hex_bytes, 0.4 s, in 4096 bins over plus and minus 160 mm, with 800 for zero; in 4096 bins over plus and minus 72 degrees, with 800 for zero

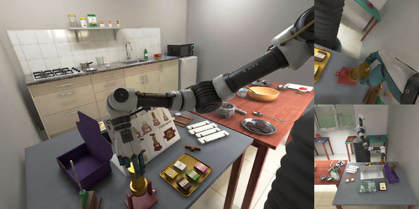R -90 404 389, 0 100 0, 41 0 -91, 48, tips 15 14 124, 23 77 126, 6 77 126, -10 43 56, -22 42 51. Base. Camera 594, -2 41 91, 100 5 0

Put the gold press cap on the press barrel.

808800833806802869A80800800800800800800800800800800800800800800800800800800
